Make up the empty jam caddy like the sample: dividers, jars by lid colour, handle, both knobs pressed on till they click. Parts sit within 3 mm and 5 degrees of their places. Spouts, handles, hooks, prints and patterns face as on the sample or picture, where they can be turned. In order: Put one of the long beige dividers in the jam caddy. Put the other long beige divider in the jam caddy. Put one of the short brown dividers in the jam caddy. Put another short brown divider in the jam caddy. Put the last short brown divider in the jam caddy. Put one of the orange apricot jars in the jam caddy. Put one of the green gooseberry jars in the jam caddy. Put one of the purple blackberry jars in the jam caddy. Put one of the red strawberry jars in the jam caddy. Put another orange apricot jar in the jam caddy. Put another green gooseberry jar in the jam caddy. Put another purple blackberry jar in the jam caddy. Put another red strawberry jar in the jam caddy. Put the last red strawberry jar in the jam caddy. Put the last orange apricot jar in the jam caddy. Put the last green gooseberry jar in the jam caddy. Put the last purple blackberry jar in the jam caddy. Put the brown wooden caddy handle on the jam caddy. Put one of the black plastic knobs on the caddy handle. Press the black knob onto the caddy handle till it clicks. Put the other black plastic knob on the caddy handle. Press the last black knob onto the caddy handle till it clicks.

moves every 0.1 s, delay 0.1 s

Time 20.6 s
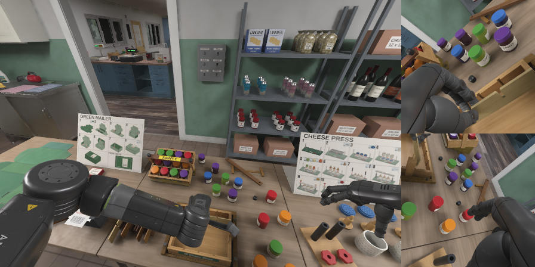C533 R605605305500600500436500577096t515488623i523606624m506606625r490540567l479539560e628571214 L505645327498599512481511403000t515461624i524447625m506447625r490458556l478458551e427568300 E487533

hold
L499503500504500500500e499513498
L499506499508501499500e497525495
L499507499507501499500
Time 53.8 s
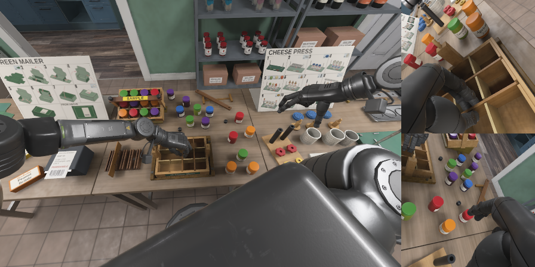C556 R584598331500600500420500560096t515488623i523606624m506606625r490540567l479539560e628563248 L482650323508600502401508489003t515463624i524445626m507444625r490457556l478458551e407558282 E473556

Li500496500m500497500r500501502l500501501
Lm500498500r500502506l501502505
Lm499500500r500501504l500501504
L499498500m499500500r500502504l501502504
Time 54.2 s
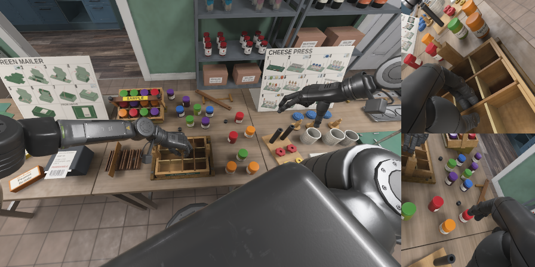C556 R584598331500600500420500560096t515488623i523606624m506606625r490540567l479539560e628563248 L482650323508600502401508489009t515465624i524441626m507441625r490458558l478459552e407558282 E473556

L499488500r500501505l500501504
L496476500l501501504
L486465503r500499503l500499503
L474462506500501500500r500500502l501500502
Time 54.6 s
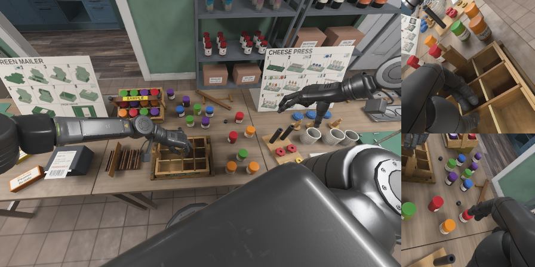C556 R584598331500600500420500560096t515488623i523606624m506606625r490540567l479539560e628563248 L481645323508600502401508489010t515465624i524440626m506441625r490460564l478461558e406554281 E473556

L460469510r500500501l500500501
L450481512
L444491512499501500500
L443497510
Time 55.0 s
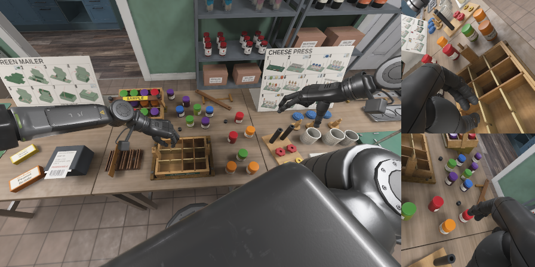C556 R584598331500600500420500560096t515488623i523606624m506606625r490540567l479539560e628563248 L467633327508600502401508490010t515465624i524440626m506441625r490460566l479461559e397548275 E473556

L443500506
L442500501500501500500
L443499495
L443500490500501501500
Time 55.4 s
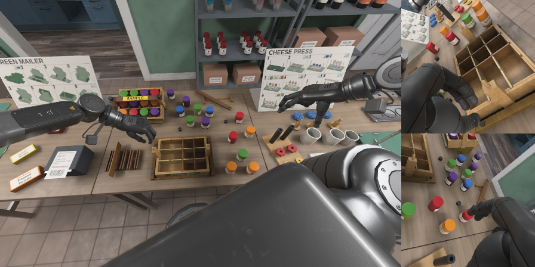C556 R584598331500600500420500560096t515488623i523606624m506606625r490540567l479539560e628563248 L444632330508600501401508491010t515465624i524440626m506441625r490460566l478461559e389551268 E473556

L444500486500501501500
L445503483499502501500
L449510483
L456518484
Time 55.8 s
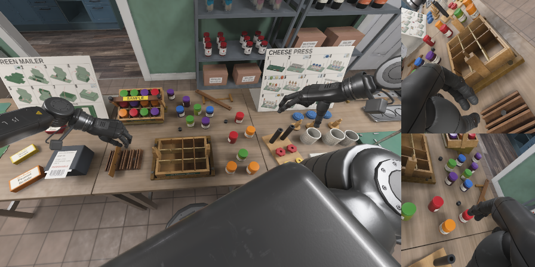C556 R584598331500600500420500560096t515488623i523606624m506606625r490540567l479539560e629563248 L421633325507600501400507493010t515465624i524440626m506441625r490460566l478461559e382552259 E473556

L470523489
L484522494
L495514498
hold
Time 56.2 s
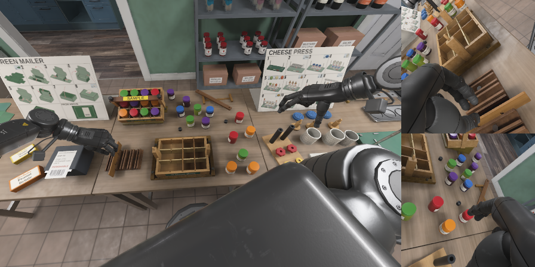C556 R584598331500600500420500560096t515488623i523606624m506606625r490540567l479539560e629563248 L408642320507600500400507494010t515465624i524440626m506441625r490460566l478461559e381559256 E473556

hold
hold
hold
L498508500500501500500
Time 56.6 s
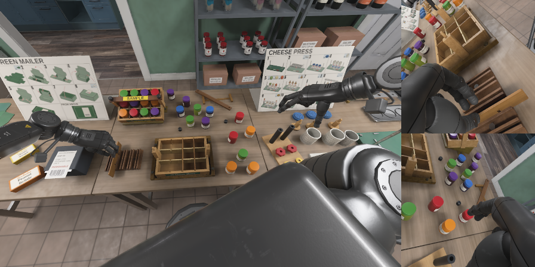C556 R584598331500600500420500560096t515488623i523606624m506606625r490540567l479539560e629563248 L408642320507600500400507494010t515465624i524440626m506441625r490460566l478461559e380559256 E473556

L498516501
L499520500
L500516500
L499509500
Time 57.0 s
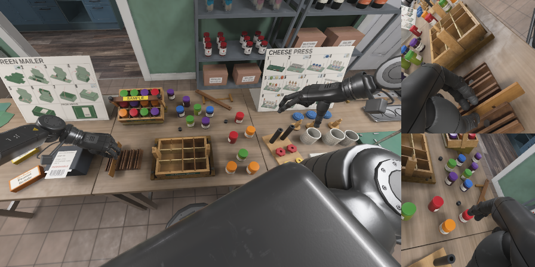C556 R584598331500600500420500560096t515488623i523606624m506606625r490540567l479539560e629563248 L408648320507600500400507495010t515465624i524440626m506441625r490460566l478461559e382562257 E473556

hold
hold
hold
Lt500495500i500506500m500505500
hold
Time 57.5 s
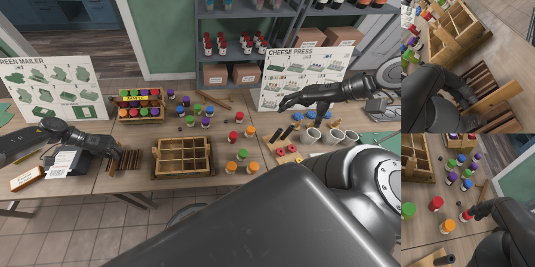C556 R584598331500600500420500560096t515488623i523606624m506606625r490540567l479539560e629563248 L408650320507600500400507495010t515465624i524440626m506441625r490460566l478461559e383564258 E473556

Lt500495500i500507500m500505500
Lt500495500i500506499m500505500
L499493499t500494498i499504498m500502499
L499482499t501488495i498506497m499504497r500500497l501499498
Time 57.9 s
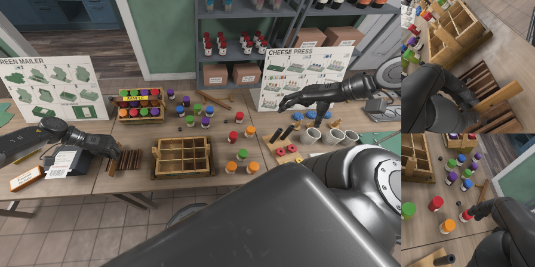C556 R584598331500600500420500560096t515488623i523606624m506606625r490540567l479539560e629563248 L408649320507600500400507495001t515462625i524447626m507446626r490460566l478461559e382563257 E473556

L499466500t502483493i498507497m499506496
L500452500i498508497m499507496r500500497l501499497
L506445500501500499500m500508496r500500497
Re500500500 L517447500l500500498e494466491
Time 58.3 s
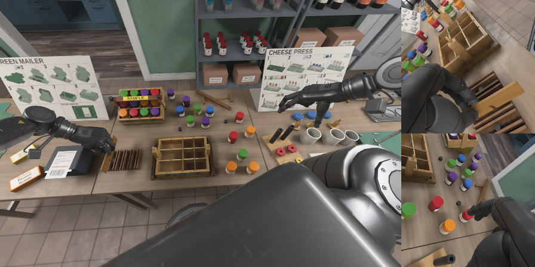C556 R584598331500600500420500560096t515488623i523606624m506606625r490540567l479539560e629563248 L408635320507600501400507495000t515460624i524446626m506446625r490460563l479460557e380556255 E473556

L532455501501500499500i498509497r500500497l500500498
L545468502501500500500
L554482502501500500500r500499497l500499498
L558491502
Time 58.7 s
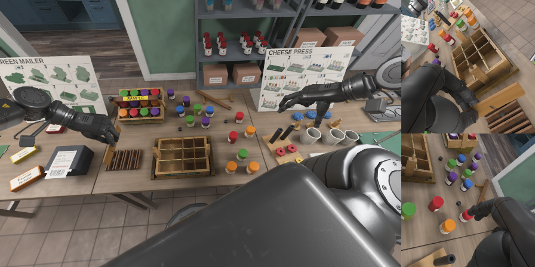C556 R584598331500600500420500560096t515488623i523606624m506606625r490540567l479539560e629563248 L423618321507600503400507495000t515460624i524447626m507446625r490460560l479460555e378544253 E473556

L559498502501500499500r500499497l500499498
L558503502502500499500
L557509502502500499500r500499498l500499498
L555514501502500499500
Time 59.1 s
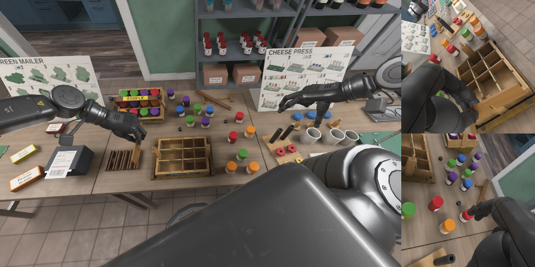C556 R584598331500600500420500560096t515488623i523606624m506606625r490540567l479539560e629563248 L447618322507600504400507495000t515460624i524447626m507446625r490459557l478459552e383541260 E473556

L549524501
L541534501502500499500r499498499
L529537501
L515533500
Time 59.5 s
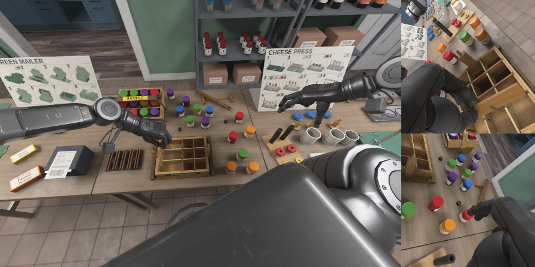C556 R584598331500600500420500560096t515488623i523606624m506606625r490540567l479539560e628563248 L466629322508600506400508495000t515460624i524447626m507446625r490457556l478458551e392544270 E473556

L504521500
L500510499
hold
hold
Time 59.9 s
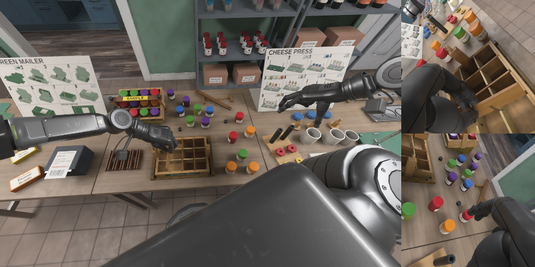C556 R584597331500600500420500560096t515488623i523606624m506606625r490540567l479539560e628563248 L469637322508599506400508495000t515460624i524447626m507446625r490457556l478458551e395551273 E473556

hold
L499502501500496501500
L499505501499493502500
L499506500
L499505499499498500500
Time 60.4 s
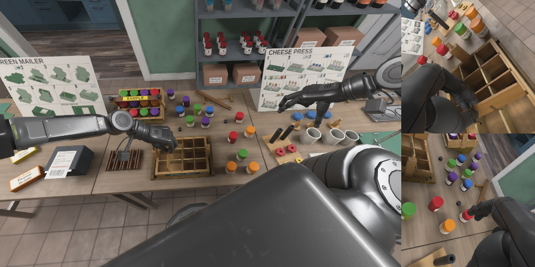C556 R584598331500600500420500560096t515488623i523606624m506606625r490540567l479539560e628563248 L469638322506600506401507490000t515460624i524447626m507446625r490457556l478458551e396550274 E473556

L499505499
L499505498t503484494
L499506498
L499506500499500500500
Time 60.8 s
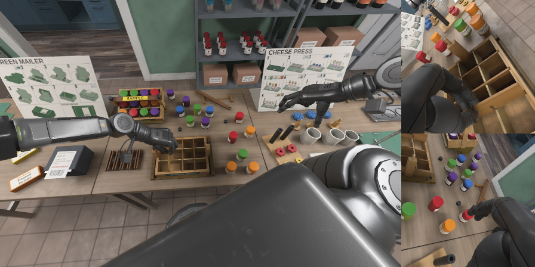C556 R584598331500600500420500560096t515488623i523606624m506606625r490540567l479539560e628563248 L469641322506600505401507488000t515460624i524447626m507446625r490457556l478458551e396551274 E473556

L499509502497500500500
L499511503495500500500
L499514502496500500500
L499514501
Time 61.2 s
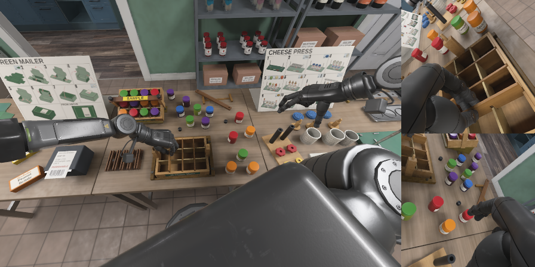C556 R584598331500600500420500560096t515488623i523606624m506606625r490540567l479539560e628563248 L469645322506600501401506488000t515460624i524447626m507446625r490457556l478458551e398556276 E473556

L499512500
L499509500500500500500
hold
hold
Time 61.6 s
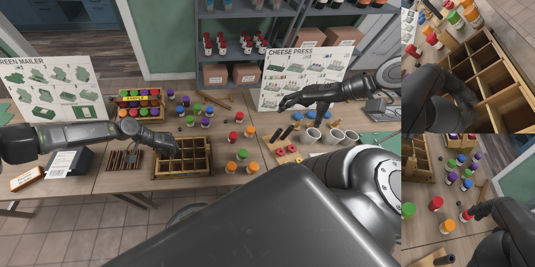C556 R584598331500600500420500560096t515488623i523606624m506606625r490540567l479539560e628563248 L469650322506600500401506488000t515460624i524447626m507446625r490457556l478458551e399559276 E473556

hold
R491500508501494500500t500503501i501494501m500497500 Lt503488496i498506498m499506498
R481502518501488500500t500508501i501489501m500492500 Lt501496499i499502499m500502499
R471508529500483500500t500512501i500486501m500488500 Lt500501500i500499500m500499500
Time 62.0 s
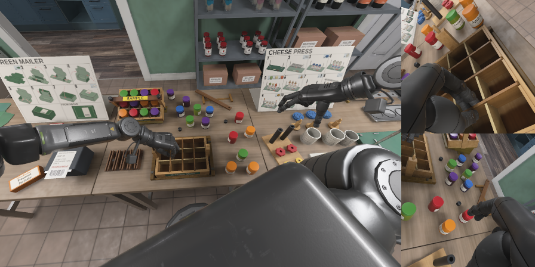C556 R583598332500600500418500558096t515488623i523604625m506606625r490540567l479539560e629563249 L469650323506600500401506488000t515460624i524447626m507446625r490457556l478458551e399559276 E473556

R466516535500481500500t500511500i500488500m500488500 Lt500501500i500499500
R465527534500480501500t500512500i500489500m500488500 Lt500502500i500498500m500498500
R469536529501480501500t500512500i500489500m500488500 Lt500502500i500498500m500498500
R477544522501481501500t500514500i500490500m501488500 Lt500504500i500496500m500496500
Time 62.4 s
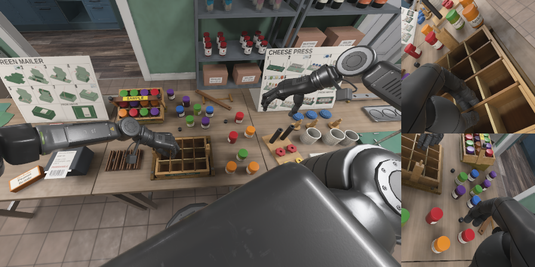C556 R571604345499600500406499535073t515502624i524588625m506591625r490540567l479539560e629559271 L469650322506600500401506488003t515463625i524445626m507444625r490457556l478458551e399559276 E473556

R483550516501480501500i500495500m501490500 L499497499t500502500i500495500m500498500r500501502l500501501
R489553510501480501500t500504500i500497500m500495500 L499487499i500497500m500498500r501504503l501502505
R493551506501481501500t500498500m500499500 L500475499m499500500r500501505l500501503
R497541502501483501500t500504500i500496500m500498500r500500499 L500459499r500501503l501502505
